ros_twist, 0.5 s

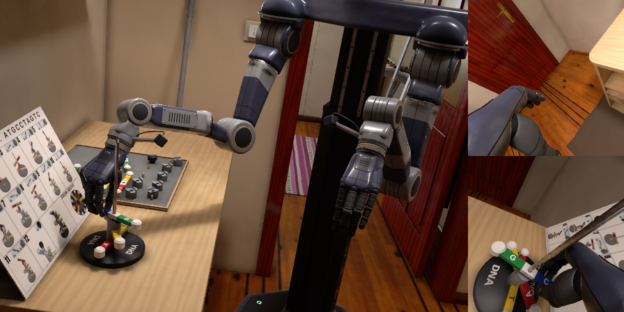R 594 -396 851, 3 1 -100, 100 -5 3, 10, tips 15 34 124, 23 60 125, 5 59 125, -10 43 56, -22 42 51. L 472 126 951, 0 0 -100, -100 0 0, 96, tips 15 12 123, 21 -106 124, 4 -106 125, -13 -107 122, -28 -104 102. Base. Camera 1460 254 1417, -87 -35 -35, -41 90 12

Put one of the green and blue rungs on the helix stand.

right_twist: {linear: {x: 0.000, y: 0.000, z: -0.019}, angular: {x: 0.00, y: 0.00, z: 0.00}}
right_gripper: {position: 0.000}
right_thumb: {thumb_x: -0.003, thumb_y: -0.052, thumb_z: 0.020}
right_index: {index_x: 0.003, index_y: 0.025, index_z: 0.009}
right_middle: {middle_x: 0.000, middle_y: 0.032, middle_z: 0.016}
right_ring: {ring_x: 0.000, ring_y: 0.000, ring_z: 0.000}
right_little: {little_x: 0.000, little_y: 0.000, little_z: 0.000}
left_twist: {linear: {x: 0.000, y: 0.000, z: 0.000}, angular: {x: 0.00, y: 0.00, z: 0.00}}
left_gripper: {position: 0.096}
left_thumb: {thumb_x: 0.000, thumb_y: 0.000, thumb_z: 0.000}
left_index: {index_x: 0.000, index_y: 0.000, index_z: 0.000}
left_middle: {middle_x: 0.000, middle_y: 0.000, middle_z: 0.000}
left_ring: {ring_x: 0.000, ring_y: 0.000, ring_z: 0.000}
left_little: {little_x: 0.000, little_y: 0.000, little_z: 0.000}
cmd_vel: {linear: {x: 0.000, y: 0.000}, angular: {z: 0.000}}
